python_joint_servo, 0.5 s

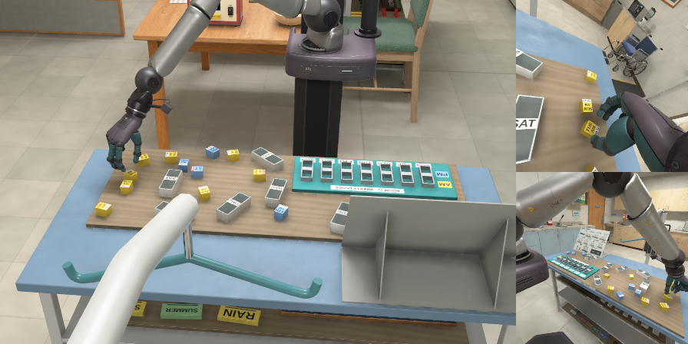R joints 59 66 14 64 3 15 -25, 530 -514 71, 0 0 -100, 82 -57 0, 36, tips 15 21 124, 24 72 125, 6 72 125, -10 40 66, -22 39 60. Torso joints 722. Base. Camera 1992 24 1037, -83 -10 -55, -11 99 0
arm.servo_j([1.023, 1.157, 0.237, 1.121, 0.048, 0.262, -0.432])
arm.gripper.move(0.036)
arm.move_thumb(0.015, 0.021, 0.124)
arm.move_index(0.024, 0.072, 0.125)
arm.move_middle(0.006, 0.072, 0.125)
arm.move_ring(-0.010, 0.040, 0.066)
arm.move_little(-0.022, 0.039, 0.060)
torso.move(0.722)
base.move(0.000, 0.000, 0.000)

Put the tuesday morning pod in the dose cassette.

arm.servo_j([1.021, 1.190, 0.233, 1.109, 0.050, 0.249, -0.428])
arm.move_thumb(0.014, 0.021, 0.124)
arm.move_middle(0.006, 0.071, 0.125)
arm.move_little(-0.021, 0.039, 0.060)
